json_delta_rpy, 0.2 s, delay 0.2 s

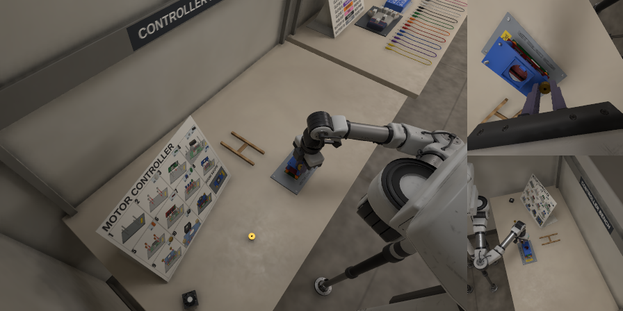R 510 -108 96, 1 0 -100, -94 34 -1, 21. Base. Camera 291 412 900, 42 -38 -83, -64 -77 2

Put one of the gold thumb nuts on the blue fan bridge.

{"arm": {"rotation": {"roll": 0.0, "pitch": 0.1, "yaw": 1.5}, "grip": 0.32}}
